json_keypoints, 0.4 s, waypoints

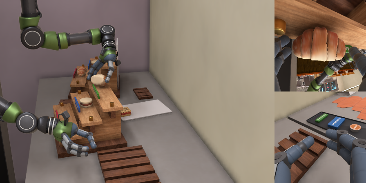R 461 -255 142, 87 -43 -26, -45 -90 0, 21, tips 0 -20 145, 12 18 147, -12 19 147. L 372 204 222, -25 -58 -77, 79 -58 18, 105, tips 0 62 146, 12 -61 147, -12 -61 147. Base. Camera 800 -1240 753, -16 92 -37, 99 17 0
{"right": {"points": [356.8, -203.7, 172.9, 469.7, -237.0, 142.1, 451.6, -273.4, 142.0], "thumb": [0.0, -19.5, 145.3], "index": [11.5, 18.0, 146.9], "middle": [-11.5, 18.5, 146.6]}, "left": {"points": [402.3, 273.6, 314.5, 421.9, 167.5, 232.8, 322.7, 240.3, 210.3], "thumb": [0.0, 61.5, 145.5], "index": [11.5, -60.8, 146.7], "middle": [-11.5, -60.6, 146.7]}, "base": [0.0, 0.0, 0.000]}

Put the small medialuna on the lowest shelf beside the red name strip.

{"right": {"points": [356.9, -203.6, 172.7, 469.7, -237.1, 142.1, 451.8, -273.2, 141.9], "thumb": [0.0, -19.6, 145.2], "index": [11.5, 18.6, 146.4], "middle": [-11.5, 18.3, 146.6]}, "left": {"points": [403.3, 273.9, 315.1, 418.1, 171.4, 232.3, 328.5, 237.0, 212.0], "thumb": [0.0, 54.7, 145.5], "index": [11.5, -54.0, 146.7], "middle": [-11.5, -54.1, 146.7]}, "base": [0.2, 0.0, 0.000]}
